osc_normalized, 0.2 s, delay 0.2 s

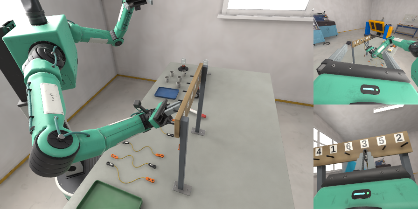R 527 -539 1115, 60 -48 64, -63 -78 0, 11. L 531 15 1348, 1 -100 -7, -99 0 -11, 110. Camera 326 -992 1514, 19 76 -62, 96 -29 -6

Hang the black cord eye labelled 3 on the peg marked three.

[0.001, -0.005, 0.004, 0.000, 0.000, 0.000, 0.27, 0.000, 0.000, 0.000, 0.000, 0.000, 0.000, -1.00]
